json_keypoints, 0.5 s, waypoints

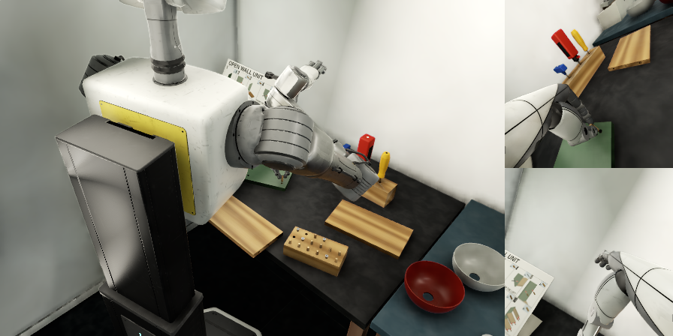R 696 -26 1109, 49 20 -85, 87 -15 47, 104, tips 6 -36 117, 25 138 116, 7 138 116, -12 139 112. L 574 -23 804, 5 -5 -100, -63 77 -7, 0, tips 17 -40 134, 18 -61 135, 7 -47 74, -11 -44 65. Base. Camera -492 -500 1736, 69 39 -61, 50 -87 0
{"right": {"points": [637.9, -50.2, 1210.4, 642.5, -16.2, 1079.8, 750.4, -35.1, 1137.3], "thumb": [6.0, -36.3, 116.6], "index": [24.8, 138.2, 115.6], "middle": [6.7, 138.4, 116.3], "ring": [-11.7, 139.1, 112.0]}, "left": {"points": [568.1, -17.0, 923.3, 567.7, -15.7, 802.9, 580.3, -31.2, 804.4], "thumb": [16.9, -40.4, 134.1], "index": [17.7, -60.9, 135.4], "middle": [7.2, -47.5, 73.8], "ring": [-10.6, -44.3, 65.5]}, "base": [0.0, 0.0, 0.000]}

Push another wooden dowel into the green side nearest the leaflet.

{"right": {"points": [638.0, -50.5, 1210.3, 642.7, -16.5, 1079.7, 750.6, -35.4, 1137.2], "thumb": [6.0, -37.0, 115.8], "index": [24.7, 138.0, 116.1], "middle": [6.7, 137.7, 116.9]}, "left": {"points": [563.3, -16.8, 920.7, 563.4, -16.4, 800.3, 576.0, -31.8, 801.9], "thumb": [16.7, -44.6, 132.6], "index": [18.3, -56.9, 134.3], "middle": [7.2, -47.4, 73.6], "ring": [-10.7, -44.4, 65.8]}}
